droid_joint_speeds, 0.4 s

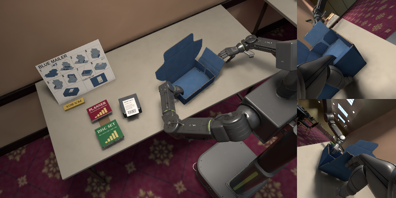R joints 33 53 -52 72 -38 55 80, 508 -234 863, 16 52 -84, 26 80 54, 60, tips 13 3 105, 18 76 106, 3 76 105, -10 76 102, -23 78 91. L joints 43 31 -60 69 84 -62 -70, 511 134 776, 1 6 -100, -1 100 6, 4, tips 13 -32 103, 18 -49 104, 3 -48 104, -10 -48 102, -22 -47 91. Torso joints 771. Base. Camera -73 635 2112, 45 -22 -87, -57 -82 -9

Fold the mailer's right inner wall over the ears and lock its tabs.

[0.48, -0.25, -0.27, -0.19, -0.36, 0.31, 0.26, 0.18, 0.000, -0.006, 0.000, 0.000, 0.007, 0.000, 0.000, 0.003, 0.000, 0.000, 0.006, 0.000, 0.000, 0.005, -0.003, 0.00, 0.00, 0.00, 0.00, 0.00, 0.00, 0.00, 1.00, 0.000, 0.000, 0.000, 0.000, 0.000, 0.000, 0.000, 0.000, 0.000, 0.000, 0.000, 0.000, 0.000, 0.000, 0.000, 0.000, 0.000, 0.000, 0.000]
